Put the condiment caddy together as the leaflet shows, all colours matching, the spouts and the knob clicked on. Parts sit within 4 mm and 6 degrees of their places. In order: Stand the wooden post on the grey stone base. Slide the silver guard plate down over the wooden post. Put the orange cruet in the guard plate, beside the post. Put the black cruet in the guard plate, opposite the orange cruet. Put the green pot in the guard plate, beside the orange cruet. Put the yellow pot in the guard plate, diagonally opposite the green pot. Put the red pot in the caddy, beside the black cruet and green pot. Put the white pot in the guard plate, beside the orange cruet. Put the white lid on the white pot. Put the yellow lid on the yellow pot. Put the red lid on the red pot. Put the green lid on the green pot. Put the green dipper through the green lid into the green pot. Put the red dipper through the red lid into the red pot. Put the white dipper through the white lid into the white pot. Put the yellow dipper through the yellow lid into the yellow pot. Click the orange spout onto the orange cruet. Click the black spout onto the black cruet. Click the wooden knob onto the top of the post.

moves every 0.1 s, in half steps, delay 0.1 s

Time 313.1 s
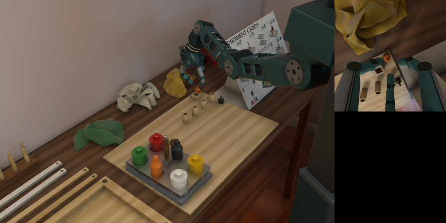C536 R521704585520598507598481491043t500470653i526515652m474515652e552651520

R500504500
hold
hold
hold
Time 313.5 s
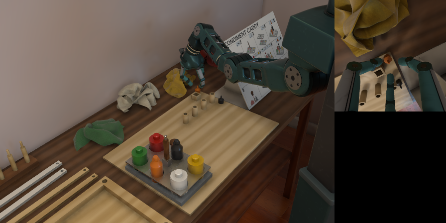C536 R521705586520598507598481491043t500470653i526515652m474515652e552654520

hold
hold
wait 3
R500528500t500506500i496497500m505497500
R500552500t500511500i491495500m509495500
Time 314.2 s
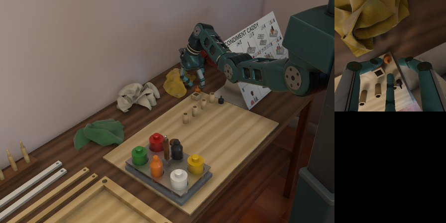C536 R521706586520598507598481491043t500470653i526515652m474515652e552654520

R501552499t500512500i490494500m510494500
R500532500t500511500i490494500m510494500
R500516500t500504498i495497498m506497498
Rt500509495i488493493m512493493
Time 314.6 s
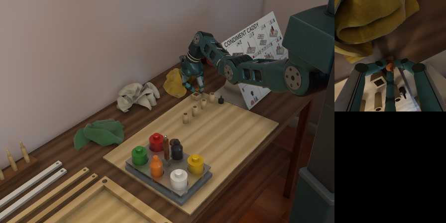C536 R521715586520598507598481491021t500483653i517510653m484509653e552655519

Rt500514492i481489488m519489488
Rt500516492i479488487m520488487
hold
hold
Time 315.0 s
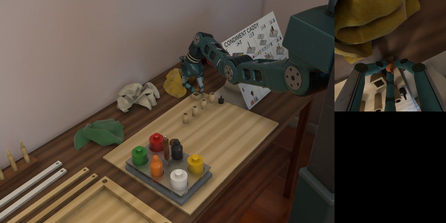C536 R521715585520598507598481491018t500484651i516509652m485509651e552655519

R500502500
hold
hold
R500498500
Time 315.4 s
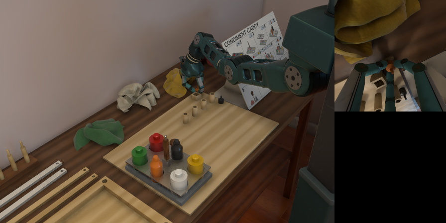C536 R521715585520598507598481491018t500484651i516509652m485508651e552655519

R500490500e501494499
R500476500e501478499
R500462500e501464499
R500450500e500458500
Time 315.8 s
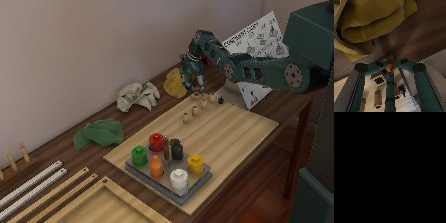C536 R521712585520598507598481491018t500484651i516509652m485508651e552653519

R500450500e500460500
R499454501e500462500
R500466500e501464499
R500464500e501462499
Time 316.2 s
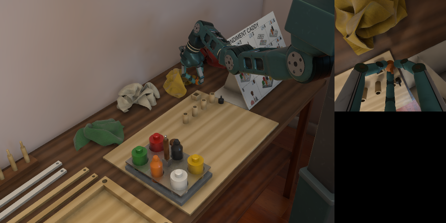C536 R521702585520598507598481491018t500484651i516509652m485508651e552645519

R501462499e501462499
R500462500e501462499
R500464500e501462499
R500464500e500462500
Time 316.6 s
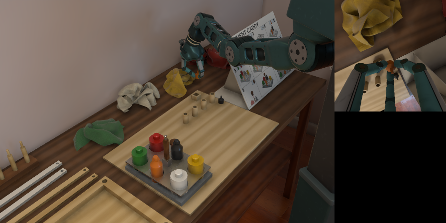C536 R521695585520598507598481491018t500484651i516509652m485508651e552637519

R500460500e501462499
R500460500t500514493m520490488e501462499
R500462500e500462500
R500464500m520490488e500462500
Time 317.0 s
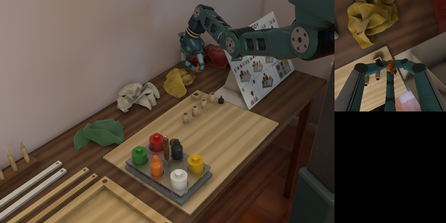C536 R521686585520598507598481491018t500484651i516509652m485508651e552629519

R500464500m520490488e501464499
R500464500m520490488e501464499
R500464500m520490488e501464499
R500468500m520490488e501464499
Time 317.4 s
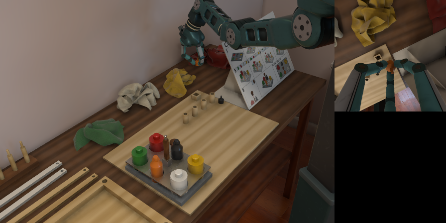C536 R521679585520598507598481491018t500484651i516509652m485508651e552622519

R500478500m520490488e501466499
Ri479488487m520490488e501478499
Rm520490488
Rm520490488
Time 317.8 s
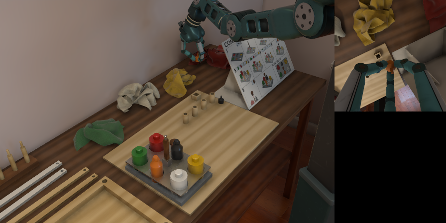C536 R521675585520598507598481491018t500484651i516509651m485508651e552615519

Rm520490488
Rm520490488
R498494496m520490488
R493484480500498500500m520490488
R485476460500494500500m520490488
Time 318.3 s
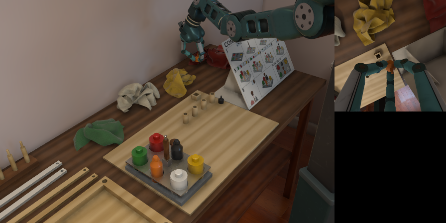C536 R521675585520598507598481491018t500484651i516509651m485508651e552616519

R475480426500492500500m520491488
R470490399500490500500m520491488
R467496385500490500500m520491488
R464496386499490499500m520491488
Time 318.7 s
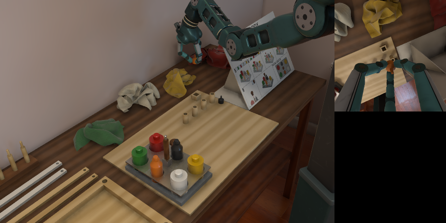C536 R516671572519598509598481497018t500484651i516509651m485509651e551630509

R464496386499488499500m520491488
R462496387499488499500m520491488
R462498387499488499500m520491488
R462498387499490499500m520491488
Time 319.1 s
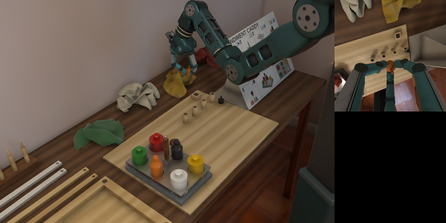C536 R509670548518598511598481505018t500484651i516509651m485509651e549642495

R465498387499490499500m520491488
R465498387497488500500m520491488
R464500388497488500500m520491488
R462500387499488499500m520491488
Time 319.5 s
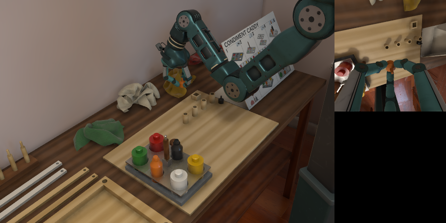C536 R502670525517598512597481513018t500484651i516509651m485509651e547649483

R464500388499490499500m520491488
R465500387499488499500m520491488
R465502387499488501500m520491488
R462502387499488501500m520491488
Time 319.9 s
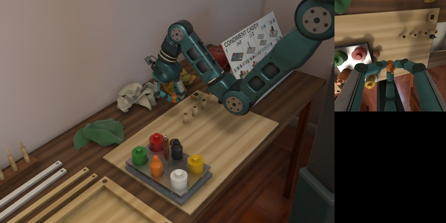C536 R494670502517598513596480521018t500484651i516509651m485509651e545652471

R464504388499490499500m520491488
R464502388499490499500m520491488
R464504388499488501500m520491488
R465512390499488501500m520491488
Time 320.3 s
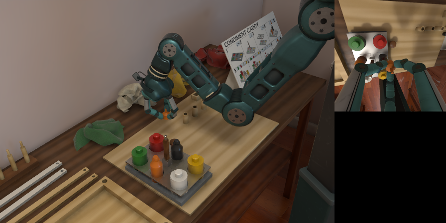C536 R487670479516598515594480528018t500484651i516509651m485509651e542653460

R470538402500490500500m520491488
R475560418500492500500t501514493m520491488
R483568444499494501500t501514493m520491488
R490558466t501514493m520491488
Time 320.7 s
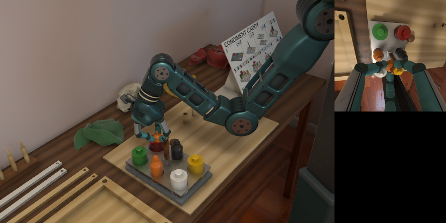C536 R480677458515598516591480535018t500484651i516509651m485509651e542655451

R495536487t501514493m521491488
Rt501514493m521491488
Rt501514493m521491488
Rt501514493m521491488
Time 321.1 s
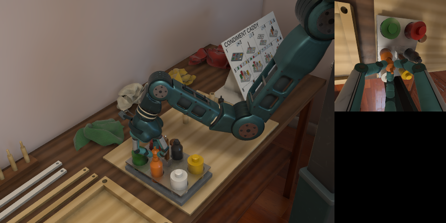C536 R479685454514598516591481537018t500484651i516509651m485508651e545656449

Rt501514493i479487487m521491488
Rt501514493i479487487m521491488
Rt501514493i479487487m521491488
Rt501514493i479487487m521491488
Rt501514493i479487487m521492488
Rt501514493i479487487m521492488
Rt501514493i479487487m521492488
R500502500494500500500t501514493i479487487m521492488
R499506499492500500500t501514493i479487487m521492488
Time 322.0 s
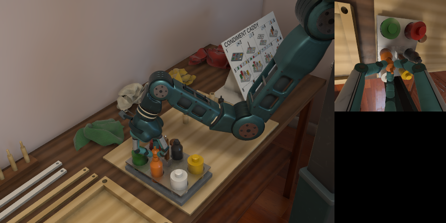C536 R479685454514598515591481537018t500484651i516509651m485509651e545656449

R500512500t501514493i479487487m521492488
R500516500t501514493i479487487m521492488
R500518500t501514493i479487487m521492488
R500516500t501514493i479487487m521492488
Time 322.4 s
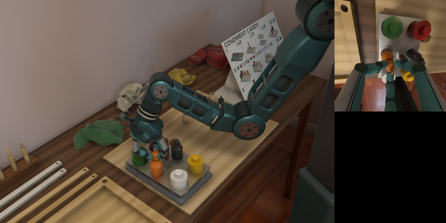C536 R478688454514598512591483537018t500484651i516509651m485509651e546656450

R500516500t501514493i479487487m521492488
R500514500t501514493i479487487m521492488
R500516500t501514493i479487487m521492488
R500520500t501514494i480487488m521492489
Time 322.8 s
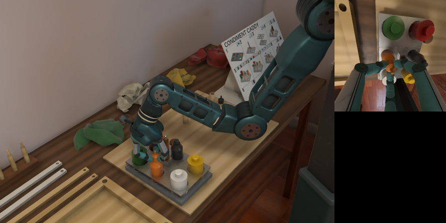C536 R478690454513598512591483537018t500484651i516509651m485508651e547657450

Rt501514494i480487488m521492489
Rt501514494i480487488m521492489
Rt500515492
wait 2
R501502501
R501490501
